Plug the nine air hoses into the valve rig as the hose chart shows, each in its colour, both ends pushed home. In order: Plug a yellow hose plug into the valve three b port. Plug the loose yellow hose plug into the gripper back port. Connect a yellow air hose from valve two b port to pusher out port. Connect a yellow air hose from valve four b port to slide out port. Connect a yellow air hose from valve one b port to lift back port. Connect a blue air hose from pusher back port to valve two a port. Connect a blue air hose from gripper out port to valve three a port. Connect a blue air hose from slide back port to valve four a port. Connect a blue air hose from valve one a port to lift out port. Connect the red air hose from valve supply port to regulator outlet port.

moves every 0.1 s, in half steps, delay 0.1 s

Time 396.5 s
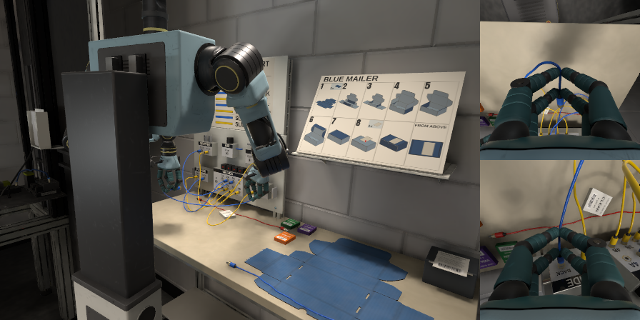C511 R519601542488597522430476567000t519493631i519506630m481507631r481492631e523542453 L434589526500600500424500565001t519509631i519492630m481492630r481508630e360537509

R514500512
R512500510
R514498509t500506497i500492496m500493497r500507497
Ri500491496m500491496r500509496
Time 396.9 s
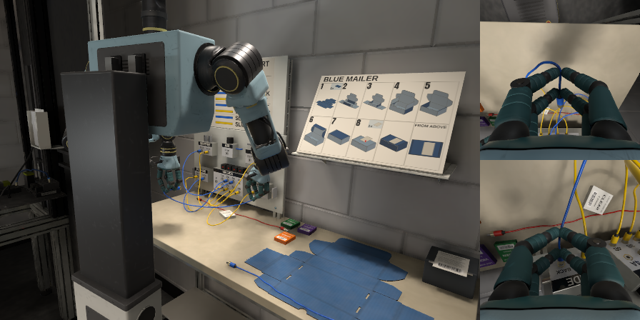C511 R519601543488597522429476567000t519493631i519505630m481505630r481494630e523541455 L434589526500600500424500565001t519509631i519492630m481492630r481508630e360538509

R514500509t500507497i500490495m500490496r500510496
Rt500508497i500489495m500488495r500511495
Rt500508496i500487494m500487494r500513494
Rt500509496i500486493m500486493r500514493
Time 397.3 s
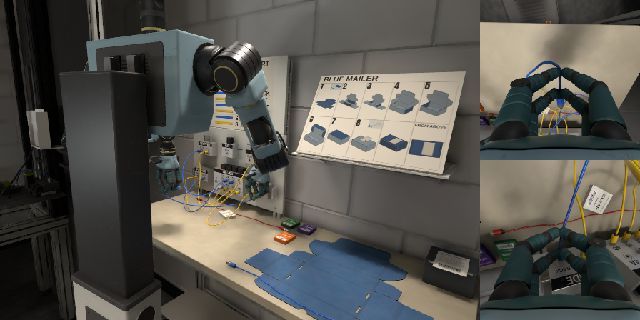C511 R520601543488597522429476566000t519494630i519505630m481506630r481494630e523541455 L434589526500600500424500565001t519509631i519492630m481492630r481508630e360538509

Rt500510495i500485492m500484492r500515492
R513500507t500511495i500484491m500483491r500516491
Rt500511494i500483490m500482490r500517490
R513498507t500512494i500482490m500481489r500518490
R511498506t500513493i500481489m500480488r500519489
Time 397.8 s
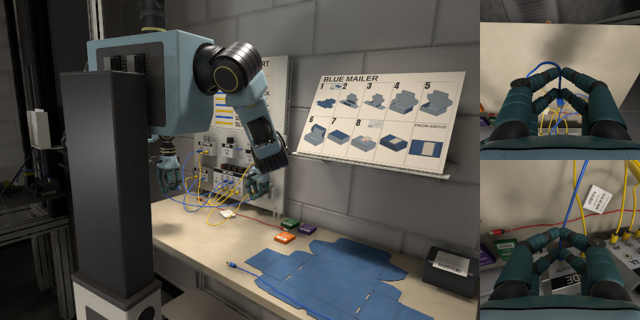C511 R520600543488597522429476566000t519494630i519505630m481506630r481495630e523541455 L434589526500600500424500565001t519509631i519492630m481492630r481508630e360538509

R511496506t500514493i500480488m500479487r500520488
Rt500514492i500479487m500478486r500522487
R511496506t500510495i500484492m500483491r500516492
Rt500506497i500490495m500490495r500510495
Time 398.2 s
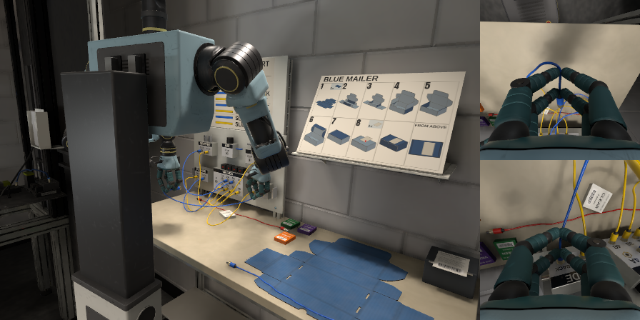C511 R520600544488597522429476566000t519494630i519505630m481505630r481495630e523541455 L434589526500600500424500565001t519509631i519492630m481492630r481508630e360538509

R513498507t500504498i500494497m500493497r500506497
hold
Rt500505498r500507497
Ri500492496m500491496r500509496
Rt500506498i500490496m500490496r500510496
Rt500507497i500489495m500489495r500511495
R513500507t500508496i500488494m500488494r500512494
Rm500487494r500513494
R507500502t500504498i500493496m500492496r500508496
R503500497t500496500i500503499m500502499r500498499
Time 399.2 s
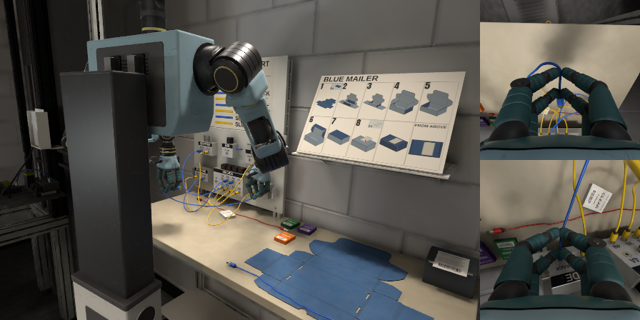C511 R520600544488597522429476566000t519494630i519505630m481506630r481494630e523540456 L434589526500600500424500565001t519509631i519492630m481492630r481508630e360538509

R502500496t500492501i500510501m500509501r500491501
R502496496t500492501i500510501m500510501r500491501
R496484487m500511501
R488474476
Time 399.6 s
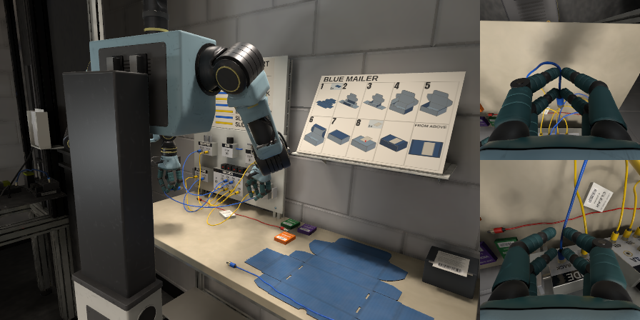C511 R521600544489597523429476567011t519486631i519513631m481513631r481487631e523541455 L435589526500600500424500565001t519509631i519492630m481492630r481508630e360538509

R476470463m500502500
R466476452497500497500m500499500
R451482439493500496500
R435488426490500496500
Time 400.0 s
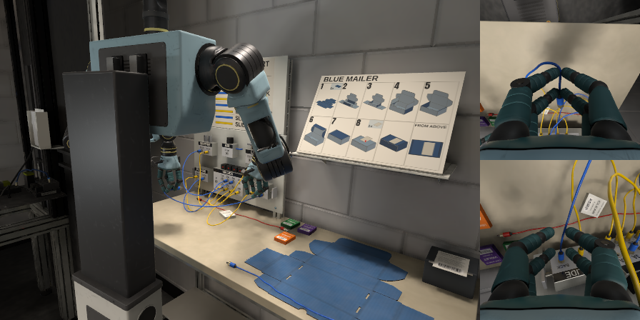C511 R516595537490597522429477567015t519485631i519516631m481516631r481485631e524544449 L435589526500600500424500565001t519509631i519492630m481492630r481508630e360537509

R422488412487500495500
R413488403487500495500
R418488407487500495500
R429490419487500495500e471518461
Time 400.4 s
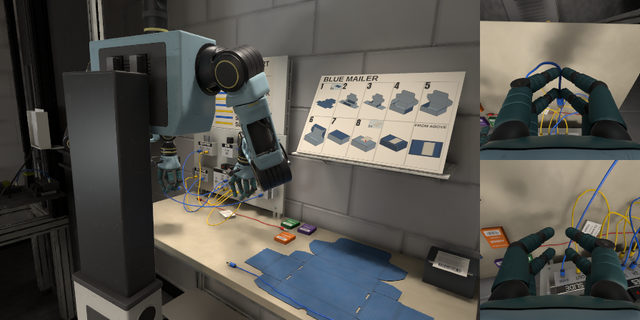C511 R503593522493598517429484568015t519485631i519516631m481516631r481485631e521548439 L435589526500600500424500565001t519509631i519492630m481492630r481508630e360537509

R455494446e478512477
R477498473e486506491
hold
hold
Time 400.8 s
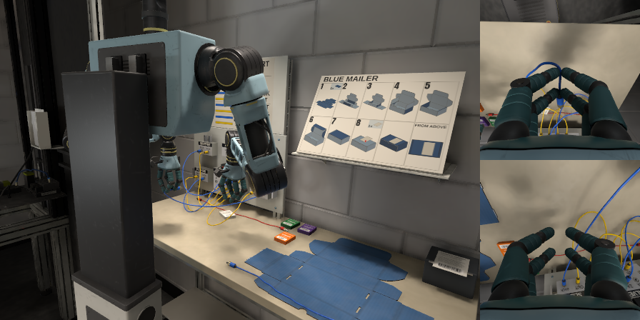C511 R495592513495599512429488569015t519485631i519516631m481516631r481485631e518550434 L434589526500600500424500565001t519509631i519492630m481492630r481508630e360538509

hold
hold
hold
B500499499
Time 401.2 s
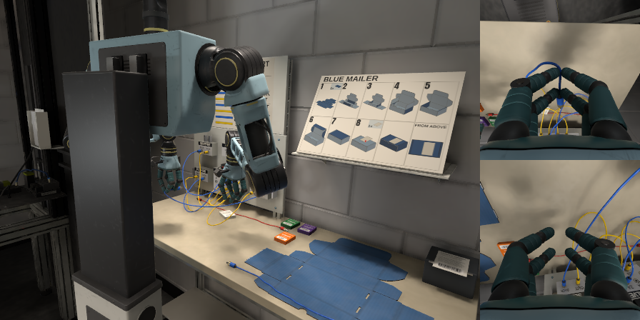C511 R495592513495599512429488569015t519485631i519516631m481516631r481485631e518550434 L435589526500600500424500565001t519509631i519492630m481492630r481508630e360537509

B499491492
B497476479
B495462466
R513498488 B494454459
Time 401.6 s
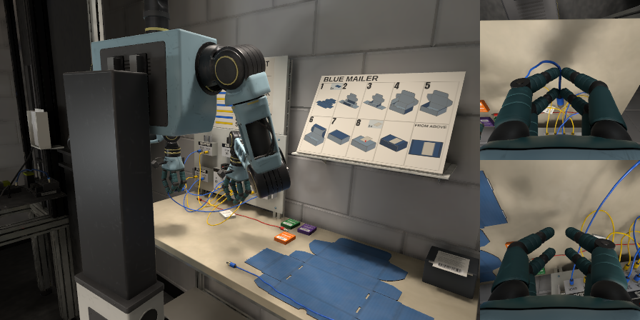C511 R502592508496599511432489572015t519485631i519516631m481516631r481485631e521550429 L442589523501600500427501568001t519509631i519492630m481492630r481508630e366538508

B495455459
B496463467
B497478481
hold
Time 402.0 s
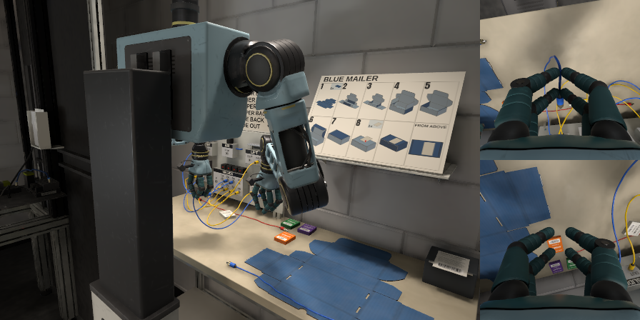C511 R526592487496599513440487579015t519485631i519516631m481516631r481485631e533550408 L468588508499600501435499576001t519509631i519492630m481492630r481508630e388538504

hold
hold
hold
hold
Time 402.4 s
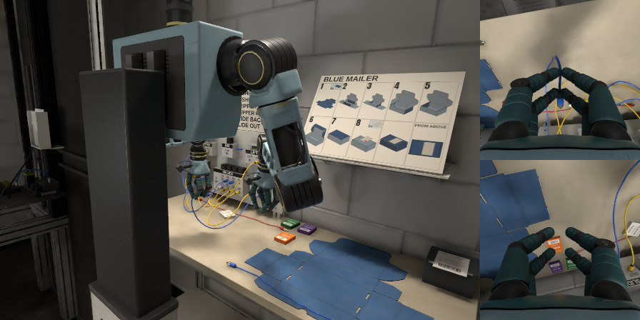C511 R523592489497599512440489579015t519485631i519516631m481516631r481485631e534550406 L465589510500600500435500576001t519509631i519492630m481492630r481508630e390537503

hold
hold
hold
hold
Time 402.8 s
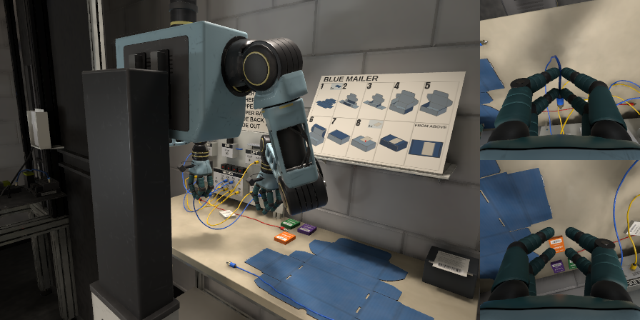C511 R524592487496599513440488579015t519485631i519516631m481516631r481485631e534550406 L467589509500600500435500576001t519509631i519492630m481492630r481508630e390538503

hold
hold
hold
hold
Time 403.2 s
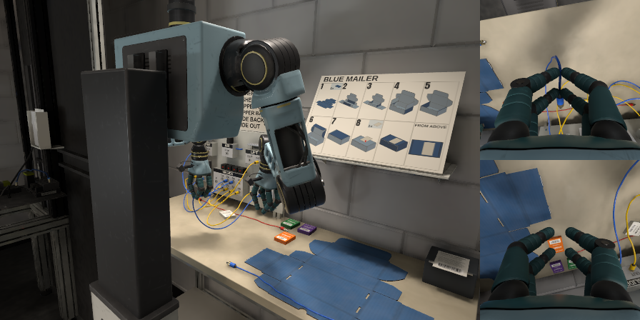C511 R524592488497599512440488579015t519485631i519516631m481516631r481485631e534550406 L466589509500600500435500576001t519509631i519492630m481492630r481508630e390537503

R499498499497496500500 L503500538501494499500
R496498501496490498500 L508500581503486497500
R496498504493486498500 L517502622504482496500
R496500504492486497500 L526504641504482496500i500510496m500510496r500490496
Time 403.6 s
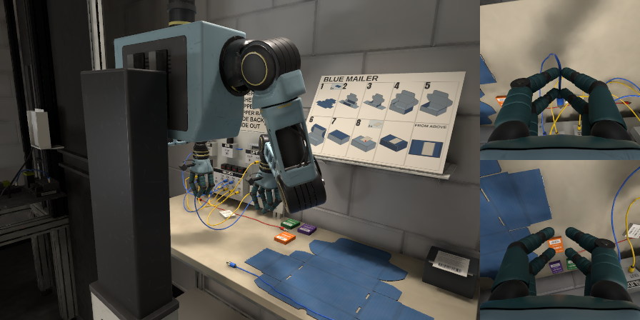C511 R523591488497599511437490577015t519485631i519516631m481516631r481485631e535550407 L467589518501600501431500573001t519509631i519492630m481492630r481508630e391537505

R496498504492486497500 L547512643t500491496i500512495m500513494r500488494
R494498503492486497500 L566520636501498499500t500489495i500514493m500515492r500486493
R496498501492484497500 L578522617503506500500t500488494i500517492m500517491r500483491
R496500501492486497500 L579516601503508500500t500486493i500519490m500519489r500481490
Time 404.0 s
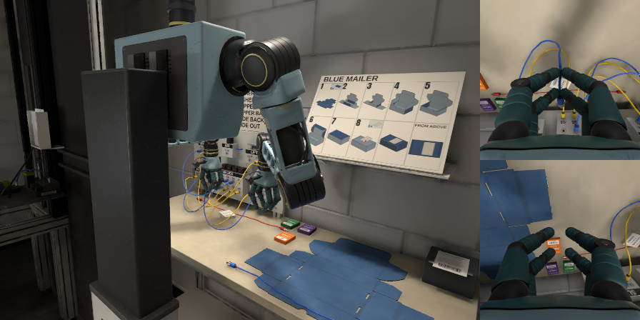C511 R523591489498600505430495572015t519485631i519516631m481516631r481485631e535549411 L476592543502600501427501569000t519509631i519492630m481492630r481507630e401538513

R496500501493486496500 L569508578t500485493i500521489m500521488r500479489
R494498500494488497500 L554500559
L532498533i500520489r500480489
Lt500487494i500517491m500518491r500483491
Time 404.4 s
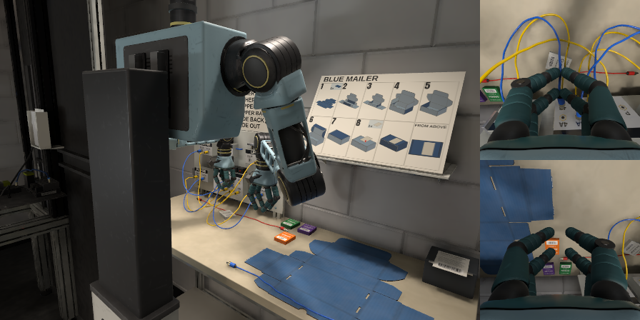C511 R522591489500600501425499566015t519485631i519516631m481516631r481485631e536548414 L487594557502600501429500571000t519509631i519493630m481493630r481507630e418537519

Lt500489495i500514493m500515493r500486493
Lt500494498i500508497m500508497r500492497
Lt500495498i500506498m500506497r500495498
Lm500507497r500494497
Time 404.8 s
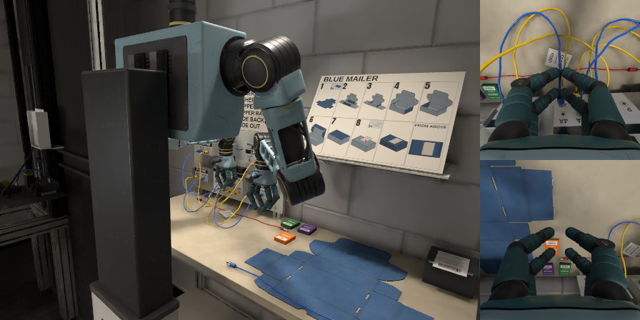C511 R522591489500600500424500565015t519485631i519516631m481516631r481485631e536548414 L488594558502600502430500571001t519509631i519492630m481492631r481507630e420537520

Lt500493497i500508496m500509496r500492496
Li500509496m500510496r500491496
hold
hold
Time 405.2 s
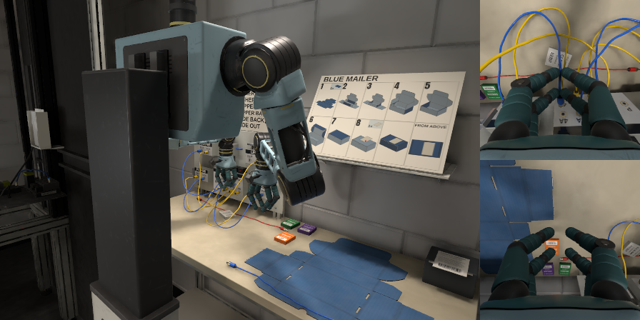C511 R522591489500600500424500565015t519485631i519516631m481516631r481485631e536548415 L488594558502600502430500571001t519509631i519492630m481492631r481508630e420537520

hold
L505498509506498494500
L511498517510498490500
L514500520510498490500
L514502517
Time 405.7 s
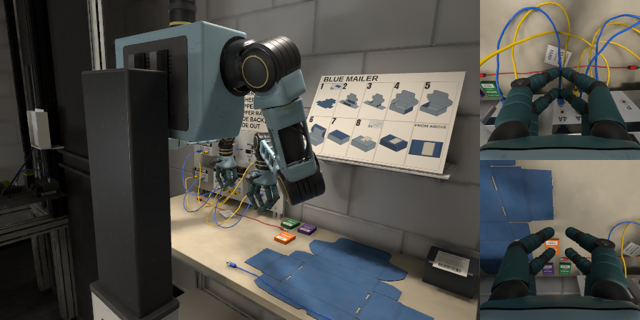C511 R522591489500600500424500565015t519485631i519516631m481516631r481485631e536548415 L489594560505600505429500570001t519509631i519492630m481492631r481508630e420537520

L512504513
L510506507
L507504504
L507502504
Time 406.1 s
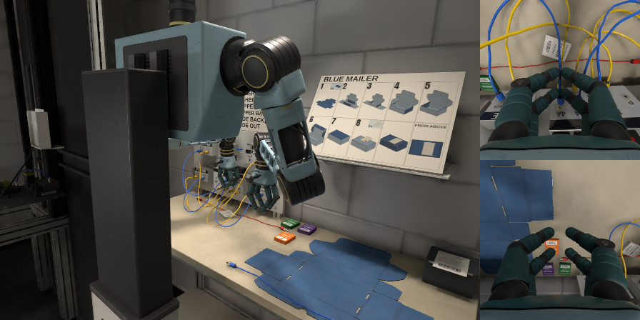C511 R522591489500600500424500565015t519485631i519516631m481516631r481485631e536548415 L492595563507600507429500570001t519509631i519492630m481492631r481508630e422537520

hold
Li500508497m500508496r500492497
Lt500495498i500506498m500507497r500494498
L500498500r500494497
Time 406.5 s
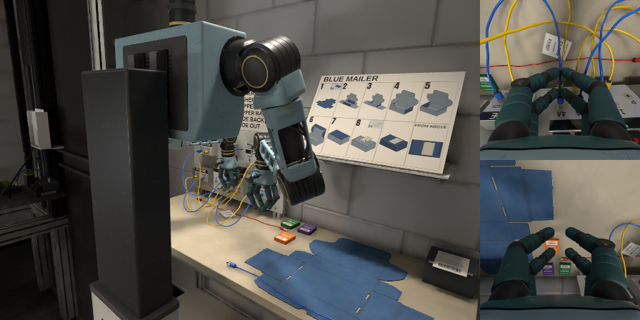C511 R522591489500600500424500565015t519485631i519516631m481516631r481485631e536548415 L492595564507599507429500570001t519509631i519492630m481492631r481508630e423537520

hold
hold
L504498502
L508498503
